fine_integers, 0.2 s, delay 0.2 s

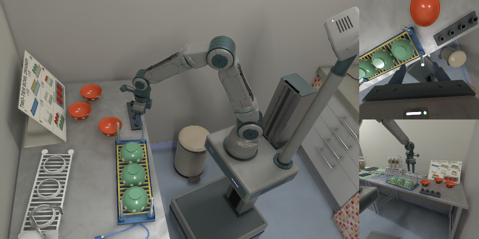R 434 -305 1013, 1 -1 -100, -65 -76 0, 70. Base. Camera 845 584 2047, -40 -56 -72, -87 47 11
43401,-30481,101299,29443,-10818,140,7042,0,0,0

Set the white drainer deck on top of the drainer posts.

54658,-29415,102981,29916,-8546,1657,7043,17,0,5
